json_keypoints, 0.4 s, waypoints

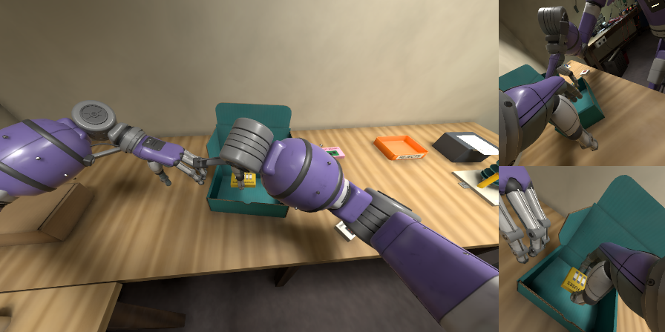R 470 22 112, 0 0 -100, 100 3 0, 40, tips 15 16 125, 21 71 125, 4 71 125, -13 70 122. L 448 178 122, -3 -24 -97, 10 96 -24, 90, tips 15 6 124, 21 -99 125, 4 -99 125, -12 -100 121. Base. Head 0 46. Camera 163 0 476, 69 0 -72, 0 -100 0
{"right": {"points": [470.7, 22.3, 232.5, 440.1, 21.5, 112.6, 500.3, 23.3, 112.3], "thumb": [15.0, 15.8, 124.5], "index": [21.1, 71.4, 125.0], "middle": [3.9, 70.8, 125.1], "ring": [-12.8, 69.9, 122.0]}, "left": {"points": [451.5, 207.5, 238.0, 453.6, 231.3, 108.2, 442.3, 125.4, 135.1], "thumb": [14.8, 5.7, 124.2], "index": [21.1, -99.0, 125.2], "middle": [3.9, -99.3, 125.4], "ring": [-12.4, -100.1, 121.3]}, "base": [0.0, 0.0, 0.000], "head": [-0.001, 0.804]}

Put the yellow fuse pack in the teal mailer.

{"right": {"points": [482.0, 45.3, 230.2, 458.8, 47.2, 110.2, 504.7, 43.2, 110.2], "thumb": [13.9, 28.0, 123.1], "index": [21.0, 65.7, 124.1], "middle": [4.0, 66.8, 124.2], "ring": [-12.6, 67.3, 121.4]}, "left": {"points": [451.1, 207.6, 237.9, 453.2, 230.9, 108.1, 442.0, 125.5, 135.0], "thumb": [14.8, 5.9, 124.5], "index": [21.7, -99.7, 125.6], "middle": [4.2, -100.3, 124.8], "ring": [-13.3, -100.4, 121.4]}, "base": [0.1, -0.2, 0.000], "head": [0.000, 0.804]}
